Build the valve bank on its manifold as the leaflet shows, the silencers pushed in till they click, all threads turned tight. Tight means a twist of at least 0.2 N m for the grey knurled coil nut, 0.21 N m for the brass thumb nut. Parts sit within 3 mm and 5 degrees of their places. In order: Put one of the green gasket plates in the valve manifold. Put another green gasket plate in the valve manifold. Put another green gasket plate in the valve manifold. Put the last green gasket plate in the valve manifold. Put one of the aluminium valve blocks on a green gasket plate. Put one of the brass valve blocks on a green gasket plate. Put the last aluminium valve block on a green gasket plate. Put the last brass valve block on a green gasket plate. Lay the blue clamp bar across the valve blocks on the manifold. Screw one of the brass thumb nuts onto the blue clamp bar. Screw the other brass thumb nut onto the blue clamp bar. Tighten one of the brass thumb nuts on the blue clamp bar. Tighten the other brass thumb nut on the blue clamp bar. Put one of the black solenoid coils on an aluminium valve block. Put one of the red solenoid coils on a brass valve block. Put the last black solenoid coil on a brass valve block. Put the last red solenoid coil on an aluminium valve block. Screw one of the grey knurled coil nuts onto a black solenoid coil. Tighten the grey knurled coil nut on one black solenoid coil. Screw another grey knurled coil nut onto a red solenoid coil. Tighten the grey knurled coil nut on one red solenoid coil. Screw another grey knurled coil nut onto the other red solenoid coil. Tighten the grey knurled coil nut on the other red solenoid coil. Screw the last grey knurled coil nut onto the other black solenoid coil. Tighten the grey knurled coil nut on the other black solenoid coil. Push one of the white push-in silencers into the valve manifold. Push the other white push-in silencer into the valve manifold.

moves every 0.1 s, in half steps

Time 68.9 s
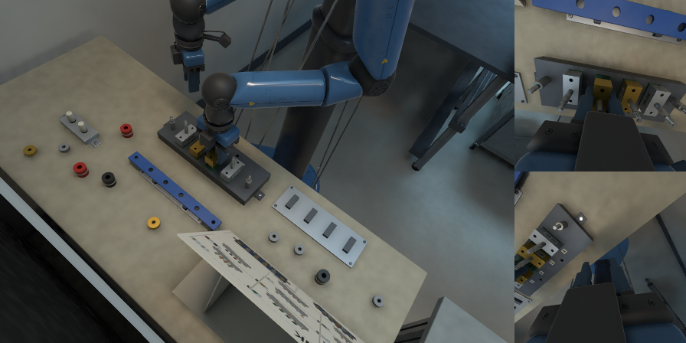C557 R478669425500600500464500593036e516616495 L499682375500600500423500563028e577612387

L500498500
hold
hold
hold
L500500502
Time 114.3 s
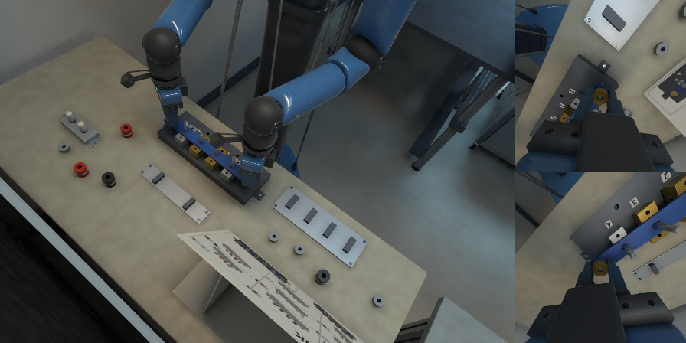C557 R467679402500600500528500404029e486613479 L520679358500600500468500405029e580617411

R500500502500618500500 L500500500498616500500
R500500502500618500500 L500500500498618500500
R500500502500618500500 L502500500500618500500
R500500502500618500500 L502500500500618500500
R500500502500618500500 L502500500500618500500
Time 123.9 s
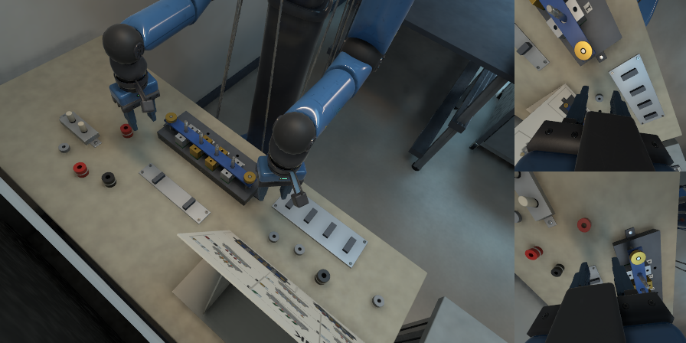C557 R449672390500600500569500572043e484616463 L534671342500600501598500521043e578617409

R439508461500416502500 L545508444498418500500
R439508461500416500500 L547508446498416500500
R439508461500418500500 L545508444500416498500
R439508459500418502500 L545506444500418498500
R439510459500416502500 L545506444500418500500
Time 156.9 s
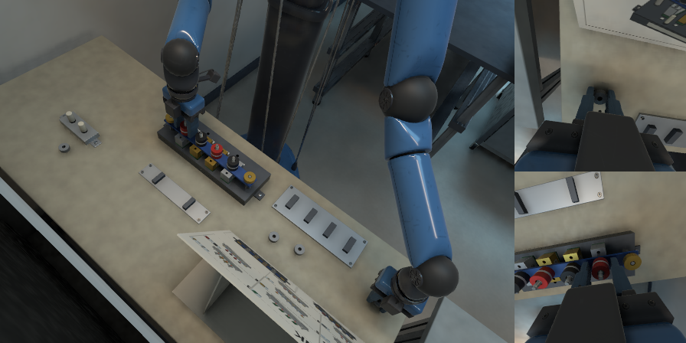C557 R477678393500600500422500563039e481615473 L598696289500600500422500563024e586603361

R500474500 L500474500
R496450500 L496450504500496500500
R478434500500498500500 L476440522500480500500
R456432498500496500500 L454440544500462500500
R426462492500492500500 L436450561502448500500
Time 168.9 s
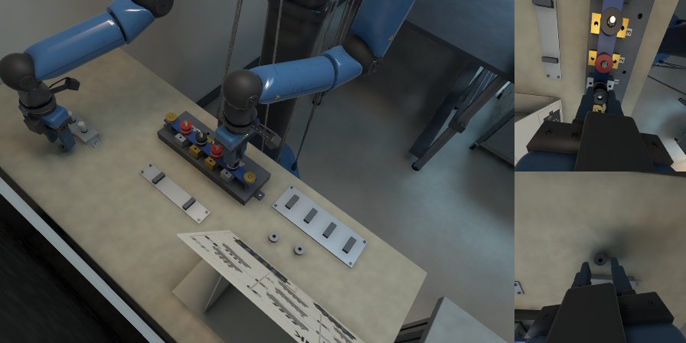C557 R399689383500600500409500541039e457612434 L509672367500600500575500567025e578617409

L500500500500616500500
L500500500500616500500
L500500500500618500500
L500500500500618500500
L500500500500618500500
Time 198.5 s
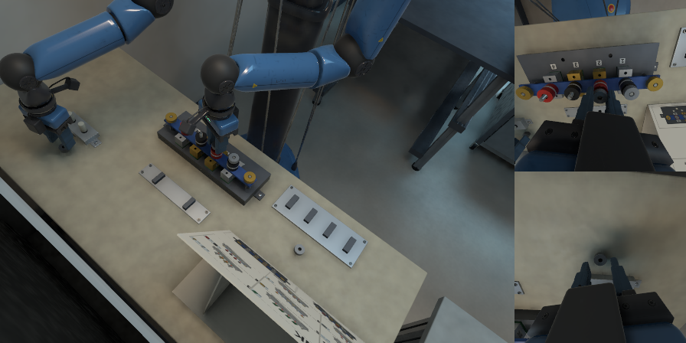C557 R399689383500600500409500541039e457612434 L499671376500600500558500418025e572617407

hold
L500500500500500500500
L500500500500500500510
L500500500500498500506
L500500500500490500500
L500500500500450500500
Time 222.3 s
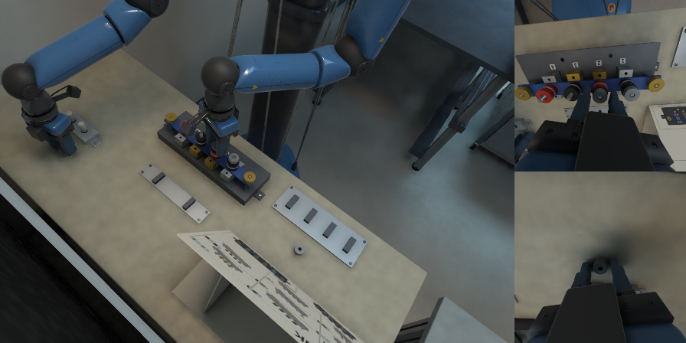C557 R398695382500600500409500541039e455611432 L499672376500600500558500419034e572617407

hold
hold
R500500500500500500476
hold
hold
hold
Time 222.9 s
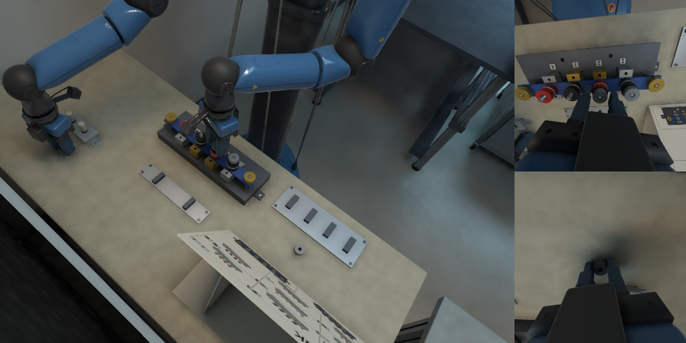C557 R398695382500600500409500541027e455611432 L499672376500600500558500419034e572617407

hold
hold
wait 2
R502476500 L502478500
R504452502500496500500 L504456496500494500505
R516444503500482500500 L515456485500476500500
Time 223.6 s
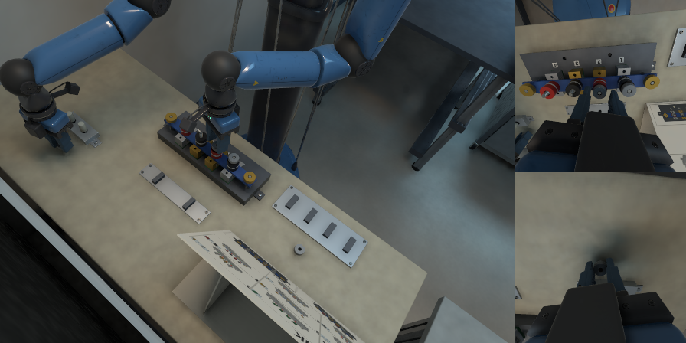C557 R398690382500600500408500539024e457612433 L499667375500600500559500420034e572617407

R532446505500464500500 L531470473500456500500
R552452507500440500500 L544492456500436500500
R567462510500422500500 L553508444500420500500
R575470511500414500500 L557514441500414498500
R575472511500412500500 L557516441500412498500
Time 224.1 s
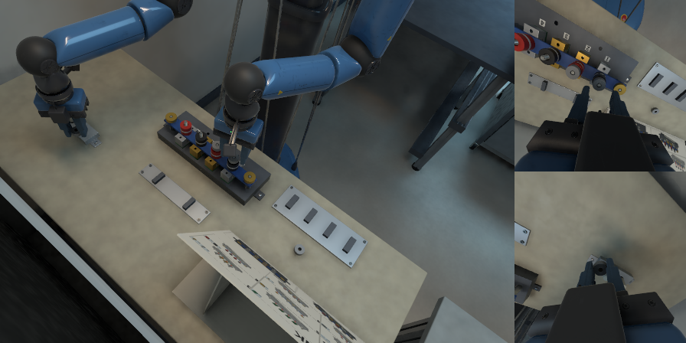C557 R411679384500600499400499490024e468616442 L510665365500600500593500463039e576617408

R573472510502412498500 L557516443500412500500
R573472510502412498500 L557516443498414500500
R575472511500412500500 L557516441498414498500
R575472511500412500500 L557516441500412498500
R573472510500412498500 L557514441500412500500
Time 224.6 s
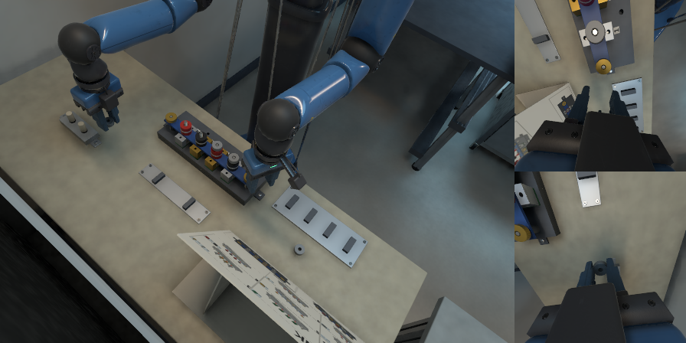C557 R433670387499600500448499415024e479617453 L527670347500600501586500551039e577617408

R574472508500412498500 L558514439498412500500
R572472508500414500500 L557516441498412498500
R571472510500414500500 L555516441500414498500
R573472510500414498500 L556516439500414498500
R573472510500414498500 L555518443498414498500
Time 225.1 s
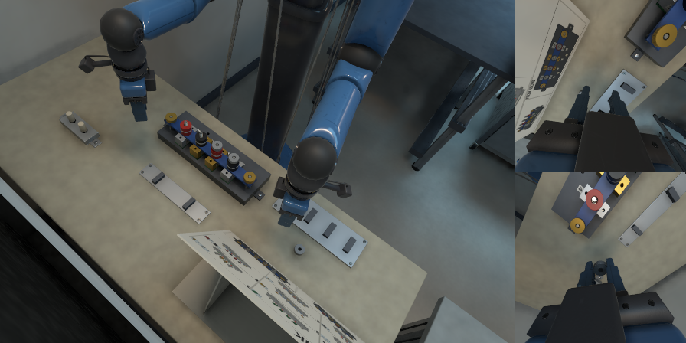C557 R453662390499600500529500404024e484616463 L543674331500600501519499598039e575617403

R573472510500414500500 L551524448498424498500
R571472510500414500500 L542532456500436500500
R569474510502416498500 L529544468498454500500
R566482508500422498500 L518554481498472498500
R552502507500438498500 L509546491500486500500
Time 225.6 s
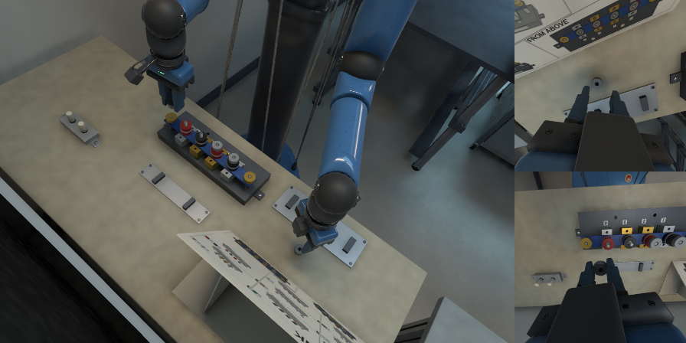C557 R473655393499600500589500454024e482615470 L553685320500600500466500594039e574616397

R534522505500458498500 L502532496
R518532502500478498500 L500516500498500500500
R506528499
R502516500
hold
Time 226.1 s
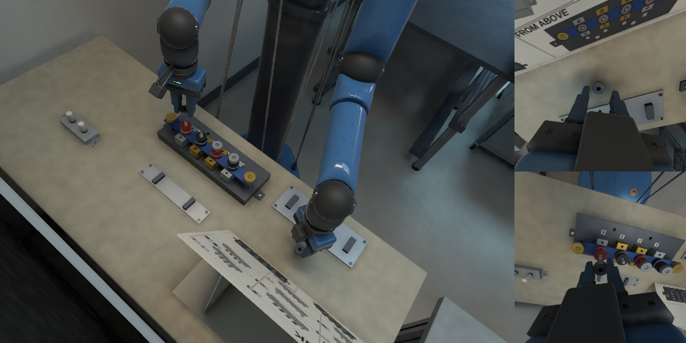C557 R478661393500600500596500473024e481615472 L554689320500600500464500593039e574616396

L500500500
hold
hold
R498510500
R498518498
R498516498
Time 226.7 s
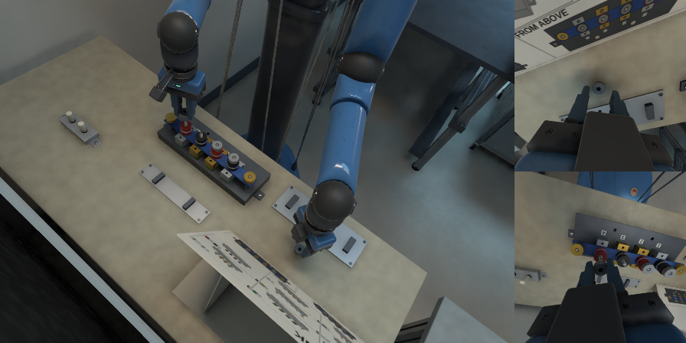C557 R477664393500600500596500473024e481615473 L554689320500600500464500593039e574616396

R500514498
R500518498
R500522500
R500520500
R500516500
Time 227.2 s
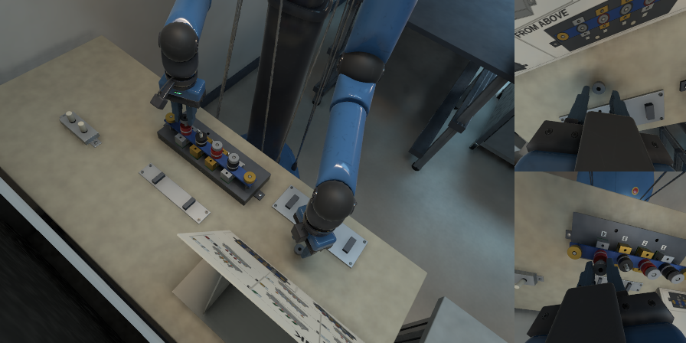C557 R477669393500600500596500473024e481615473 L554689320500600500464500593039e574616396

R500514500
R500512500500508502500
R500506500500548502500
R500502500500594500500
R500502500500614500500
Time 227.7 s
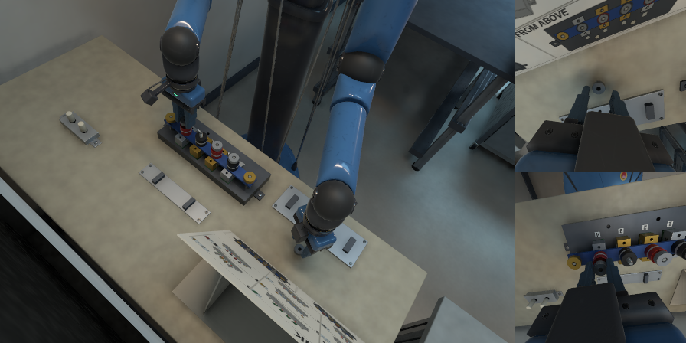C557 R478671393500600500573500432024e480615473 L554689320500600500464500593039e574616396

R500502500500618500500
R500502500500618500500
R500502502500618500500
R500502502500618500500
R500502502500618500500
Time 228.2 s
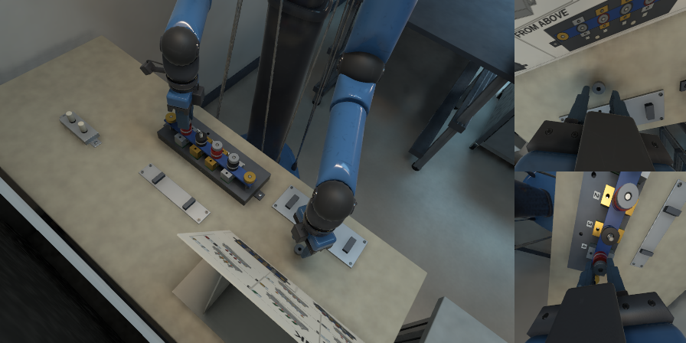C557 R478671393500600500471500404024e480615473 L554689320500600500464500593039e574616396

R500502502500620500500
R500502502500618500500
R500502502500618500500
R500502502500618500500
R500502502500618500500
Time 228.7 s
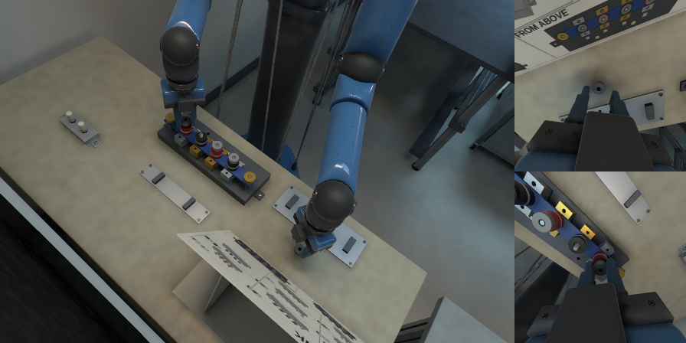C557 R477671393500600500401500485024e480615473 L554689320500600500464500593039e574616396

R500502502500618500500
R500502502500618500500
R500502502500618500500
R500502502500618500500
R500502502500618500500
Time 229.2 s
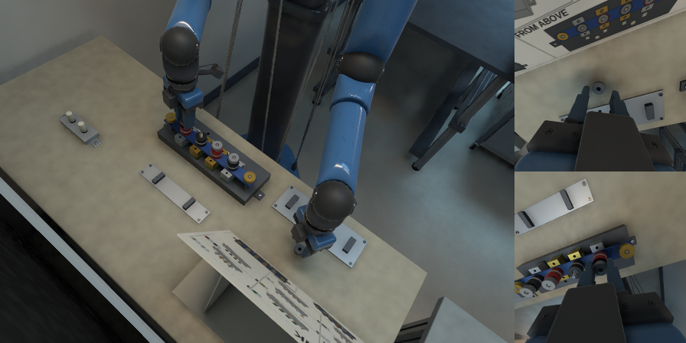C557 R477671393500600500444500583024e480615473 L554689320500600500464500593039e574616396

R502502502500618498500
R502502502500618498500
R502502502500618500500
R502500502500620500500
R502500502500618498500
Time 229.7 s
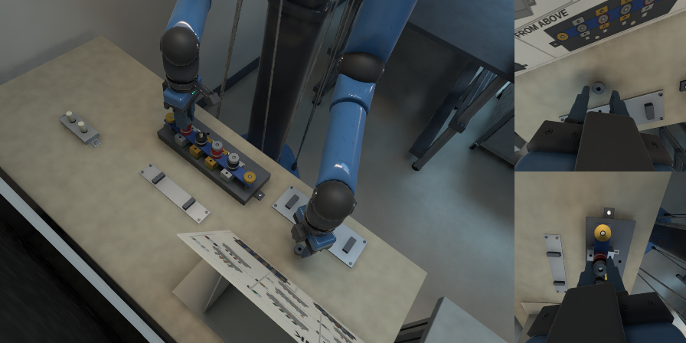C557 R477671393500600500551500586024e480615473 L553689320500600500464500593039e574616396

R500500500500616498500
R500500500500618500500
R500500500500610500500
R500500500500568500500
R500500500500524500500
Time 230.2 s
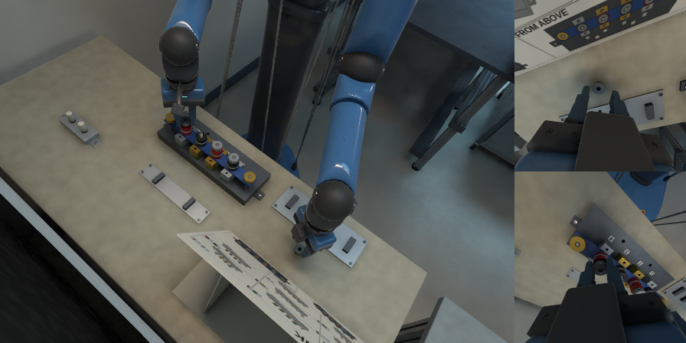C557 R477671393500600500598500518024e481615473 L554689320500600500464500593039e574616396

hold
hold
R500500500500498500510
R500500500500490500507
R500500500500450500500
R500500500500406500500
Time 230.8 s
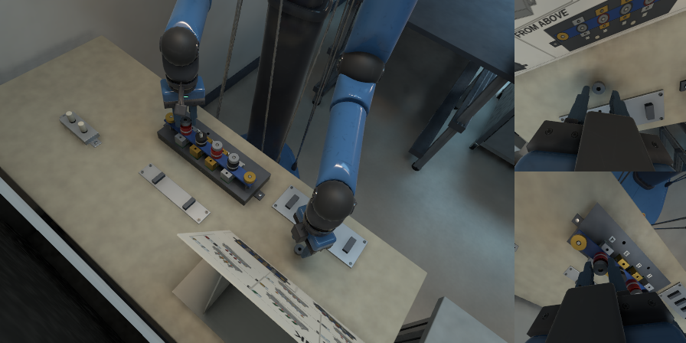C557 R477671393500600500597500526028e481615473 L554689320500600500464500593039e574616396

R500500500500386500500
R500500500500382500500
R500500500500382500500
R500500500500382500500
R500500500500384500500
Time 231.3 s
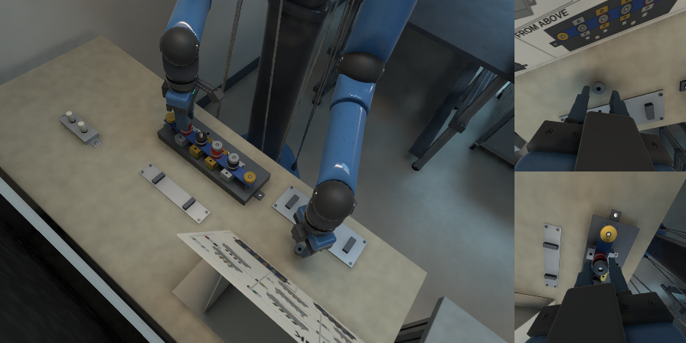C557 R477671393500600500512500599031e481615473 L554689320500600500464500593039e574616396

R500500500500384500500
R500500500500382500500
R500500500500382500500
R500500500500382500500
R500498500500382500500
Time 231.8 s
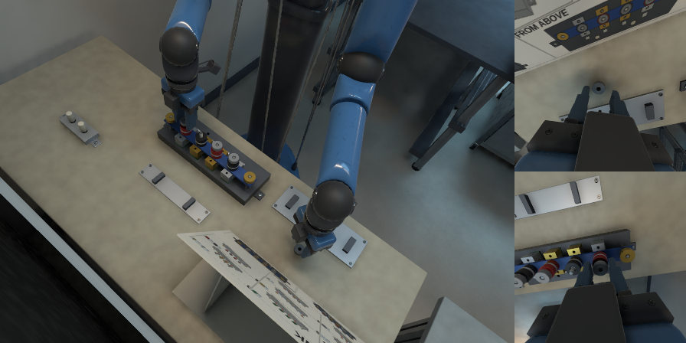C557 R477671393500600500416500554031e481615473 L554689320500600500464500593039e574616396

R500498500500384500500
R500500500500382502500
R500500500500382502500
R502500502500382500500
R500500500500382500500
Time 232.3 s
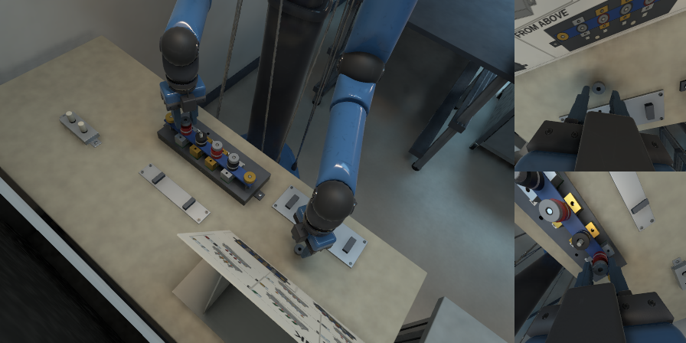C557 R477671393500600500415500447031e481615473 L554689320500600500464500593039e574616396

R500500500500382500500
R500498500500384502500
R500498500500384502500
R500500500500382500500
R500500500500382500500
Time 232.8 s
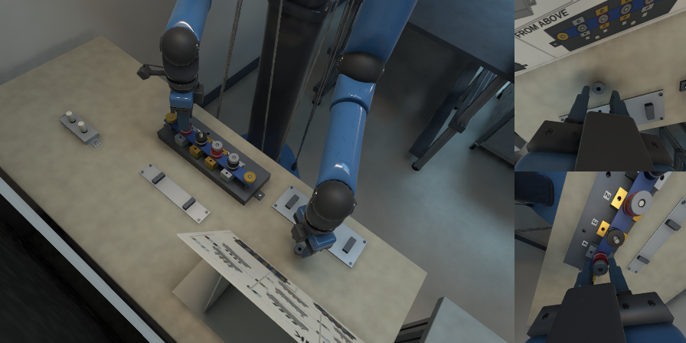C557 R477671393500600500511500401031e481615473 L554689320500600500464500593039e574616396

R500500500500382500500
R500500500500382500483
R500500502500384500500
R500500502500400502500
R500500500500482500500
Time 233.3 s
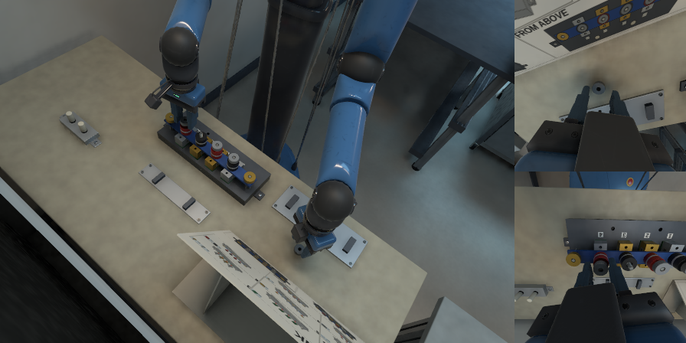C557 R477671393500600500592500462031e480615473 L554689320500600500464500593039e574616396

R500500500500570500500
R500500500500610500500
R500500500500618500500
R500500500500618500500
R500500500500618500500
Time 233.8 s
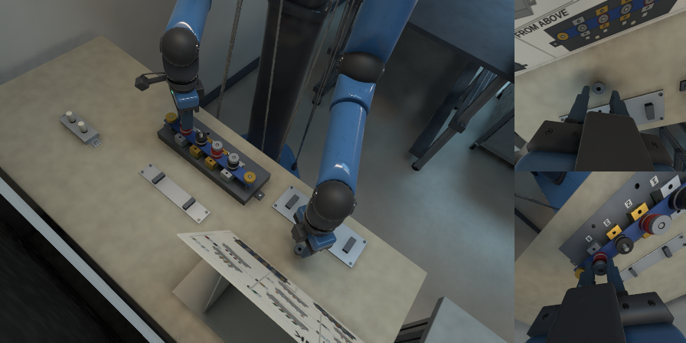C557 R477672393500600500526500403024e481615473 L554689320500600500464500593039e574616396

R500500500500618500500
R500500500500618500500
R500500500500618500500
R500500500500618500500
R500500500500618500500
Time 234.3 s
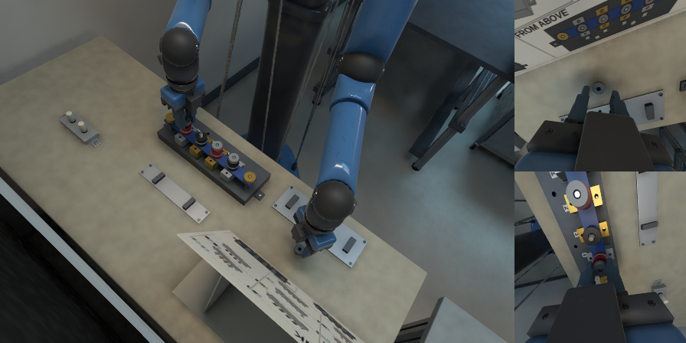C557 R478672393500600500424500435024e481615473 L554689320500600500464500593039e574616396

R500500502500618500500
R500500502500616500500
R500500502500618500500
R500500502500618500500
R500500502500616500500
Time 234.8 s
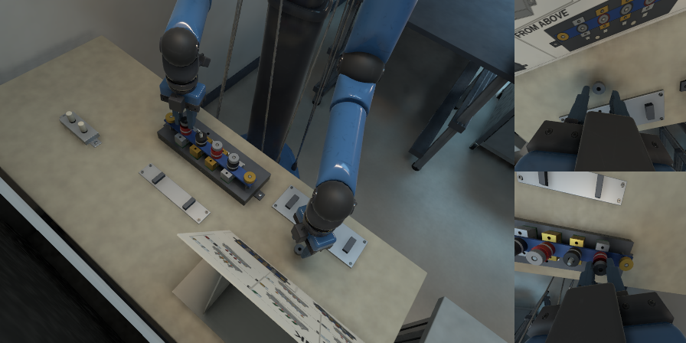C557 R477672393500600500405500530024e481615473 L554689320500600500464500593039e574616396

R500500502500618500500
R500500502500618500500
R500500500500618500500
R500500500500618500500
R500500500500618500500
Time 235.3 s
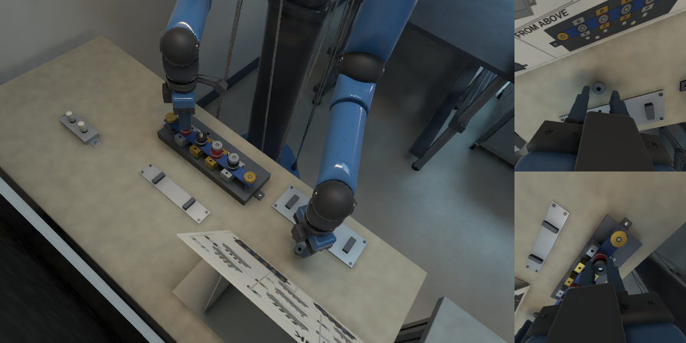C557 R477672393500600500486500599024e481615473 L554689320500600500464500593039e574616396

R500500500500616500500
R500500500500616500500
R500500500500618500500
R500500500500618500500
R500500500500610500500
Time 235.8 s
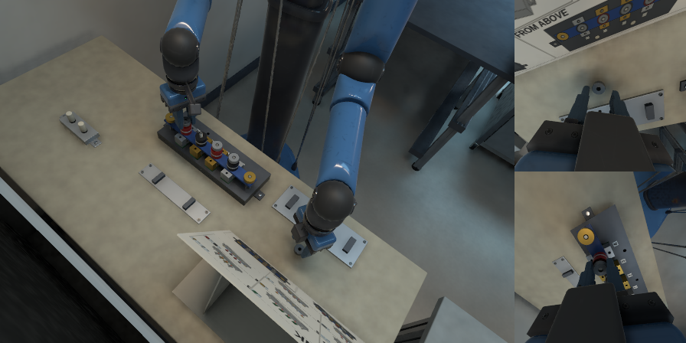C557 R477672393500600500589500546024e480615473 L554689320500600500464500593039e574616396

R500500500500568500500
R500500500500524500500
hold
hold
R500500500500498500510
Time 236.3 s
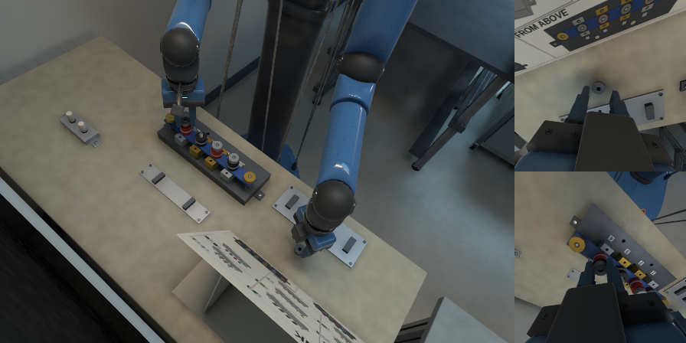C557 R477672393500600500598500518024e480615473 L554689320500600500464500593039e574616396

R500500500500490500507
R500500500500450500500
R500498500500406500500
R500498500500386500500
R500500500500382500500
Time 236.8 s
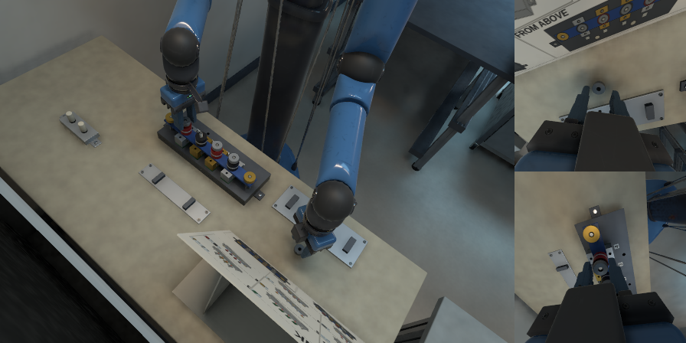C557 R477672393500600500563501578031e480615473 L554689320500600500464500593039e574616396

R500500502500384500500
R500500502500384500500
R500500500500382500500
R500500500502382500500
R500498500502382500500
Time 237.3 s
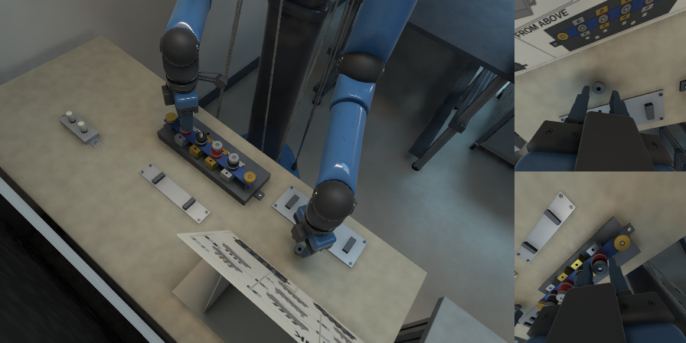C557 R477672393500600500457500590031e481615473 L554689320500600500464500593039e574616396

R500498500500382500500
R500500500500382500500
R500500500500384500500
R500498500500384500500
R500498500500382500500
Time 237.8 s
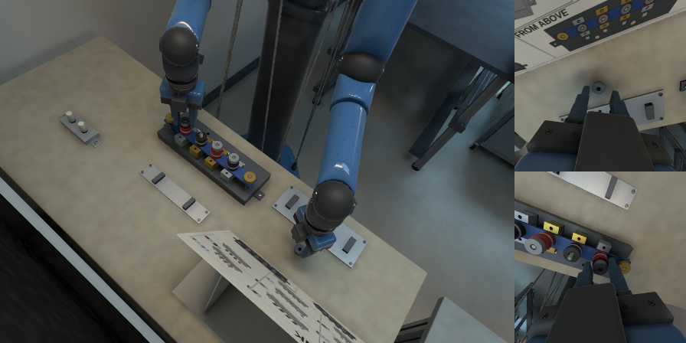C557 R477671393500600500400500501031e481615473 L554689320500600500464500593039e574616396

R500500500500382500500
R500500500500384500500
R500500500500382502500
R500500500500382502500
R502500500500382500500
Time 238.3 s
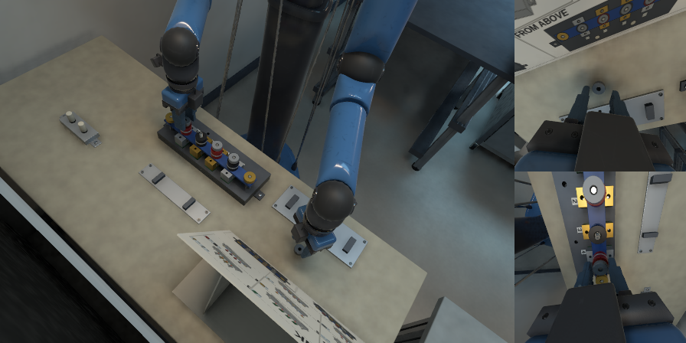C557 R477672393500600500456500410031e481615473 L554689320500600500464500593039e574616396

R500498500500384500500
R500498500500384500500
R500500502500382500483
R500500502500382500500
R500500500500400500500
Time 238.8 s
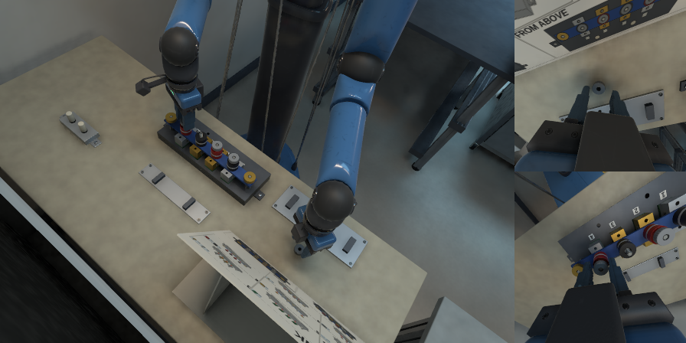C557 R477671393500600500561500420027e481615473 L554689320500600500464500593039e574616396

R500500500500482500500
R500500500500570500500
R500500500500610500500
R500500500500618500500
R500500500500618500500
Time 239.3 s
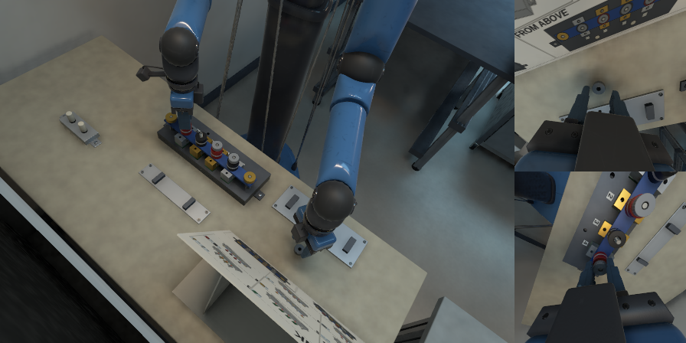C557 R477671393500600500504500400025e481615473 L554689320500600500464500593039e574616396

R500500500500618500500
R500500500500618500500
R500500502500618500500
R500500502500618500500
R500500502500618500500
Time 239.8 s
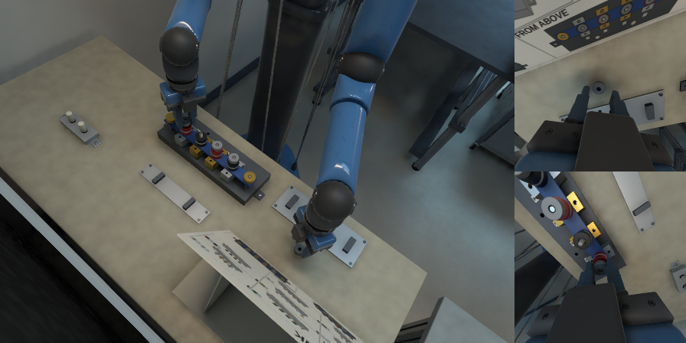C557 R477672393500600499407500464025e481615473 L554689320500600500464500593039e574616396

R500500502502618500500
R500500502502618500500
R500500502500616500500
R500500502500616500500
R500500500500618500500
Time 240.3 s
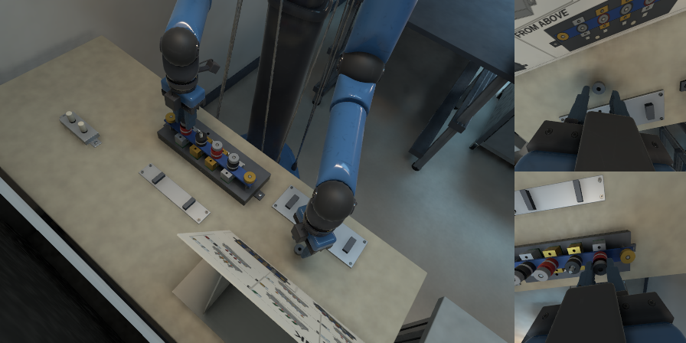C557 R477672393500600500427500568025e481615473 L554689320500600500464500593039e574616396

R500500500500618500500
R500500500500618500500
R500500500500618500500
R500500500500618500500
R500500500500618500500
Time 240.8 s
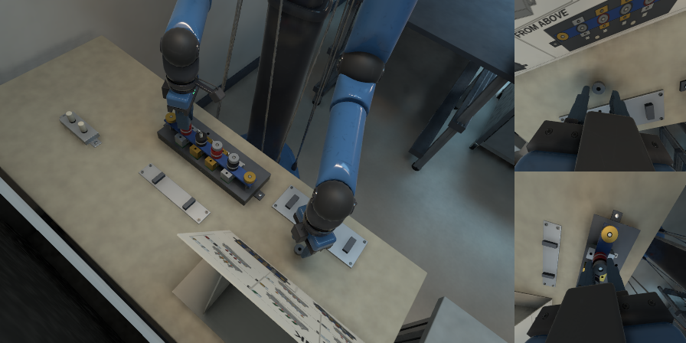C557 R477672393500600500530500595025e480615473 L554689320500600500464500593039e574616396

R500500500500618500500
R500500500500618500500
R500500500498618500500
R500500500498610500500
R500500500500568500500
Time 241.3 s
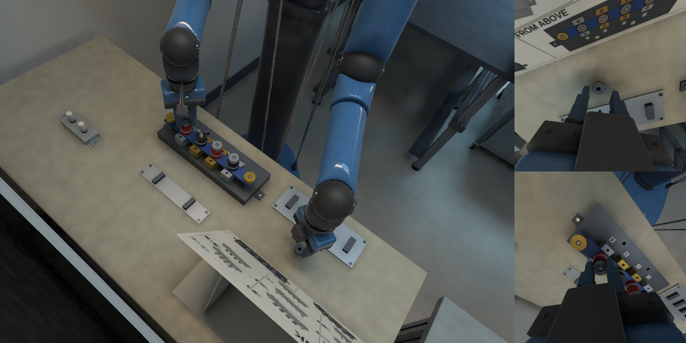C557 R477672393500600500598500522025e481615473 L554689320500600500464500593039e574616396

hold
hold
hold
R500500500500500500510
R500500500500492500506
R500500500500450500500
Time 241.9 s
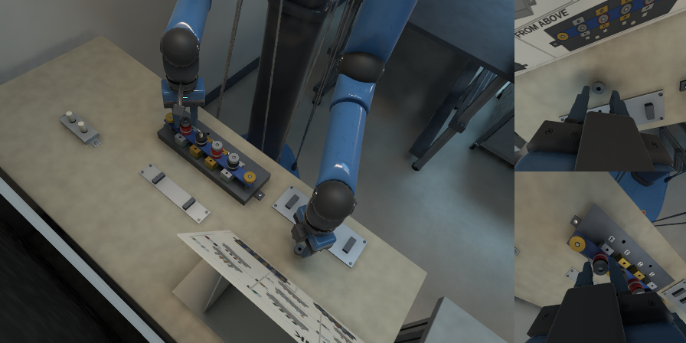C557 R477672393500600500598500520032e480615473 L554689320500600500464500593039e574616396

R500500500500404500500
R500500500500386500500
R500498500500384500500
R500498500500382500500
R500500500500382500500
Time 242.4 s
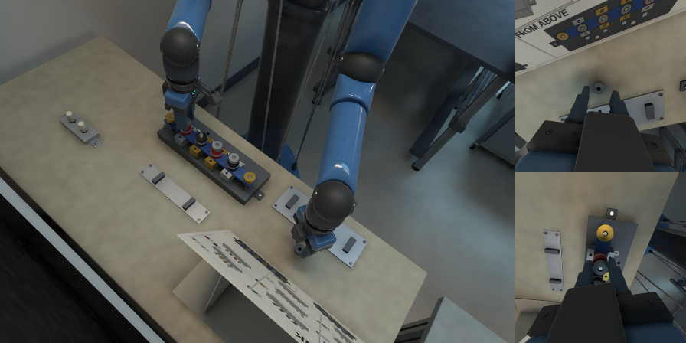C557 R477672393500600500523500597031e480615473 L554689320500600500464500593039e574616396

R500500500500382500500
R500500500500382500500
R500500500500384500500
R500500500502382500500
R500500500502382500500
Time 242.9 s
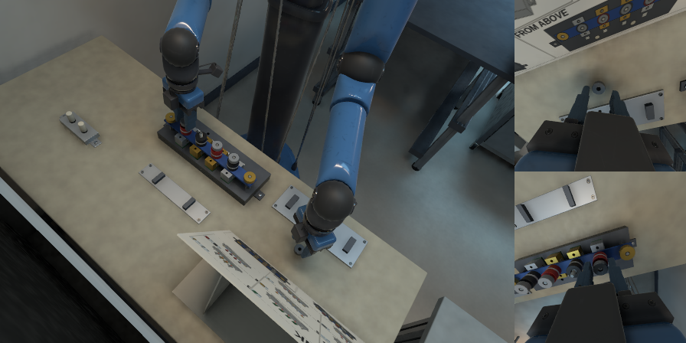C557 R477672393500600500422500563031e481615473 L554689320500600500464500593039e574616396

R500500500500382500500
R500498502500382500500
R500498502500384500500
R500500500500384500500
R500500500500382500500
